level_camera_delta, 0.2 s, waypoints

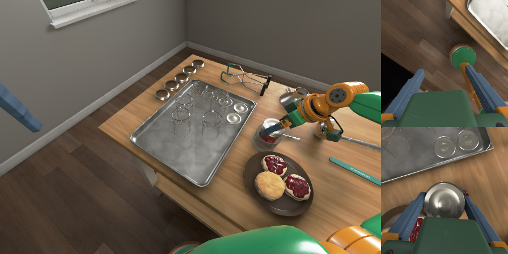R 274 436 342, -23 91 33, 83 1 55, 71. L -305 208 162, 0 100 0, 98 0 20, 80. Camera 1450, 0 78 62, 100 0 0

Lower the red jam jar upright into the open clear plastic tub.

R500500500500500500490 L500500500500500500500
